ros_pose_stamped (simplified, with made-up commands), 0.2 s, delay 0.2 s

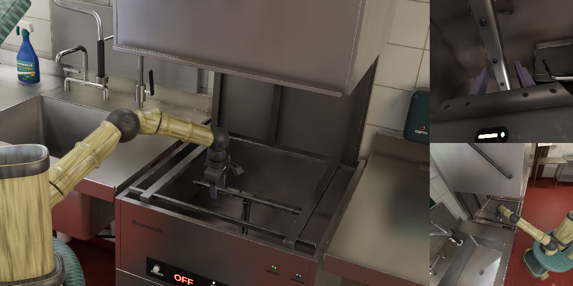R 308 -642 800, 22 -16 -96, -68 68 -27, 55. Camera -1192 2 1742, 84 -35 -43, -35 -93 7
pose: {position: {x: 0.3077, y: -0.6420, z: 0.7999}, orientation: {x: -0.380, y: 0.915, z: -0.117, w: 0.069}}
gripper: {position: 0.0550}

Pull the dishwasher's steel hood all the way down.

pose: {position: {x: 0.3078, y: -0.6420, z: 0.7999}, orientation: {x: -0.380, y: 0.915, z: -0.119, w: 0.071}}
gripper: {position: 0.0601}
